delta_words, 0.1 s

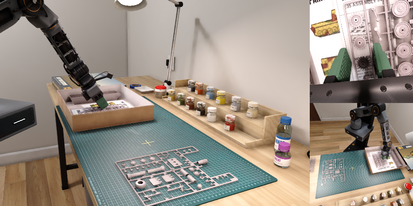R -233 368 1217, 47 85 22, 42 1 -91, 41. Camera 400, 0 29 96, 100 -1 0

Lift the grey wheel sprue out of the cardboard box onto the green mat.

R down 2
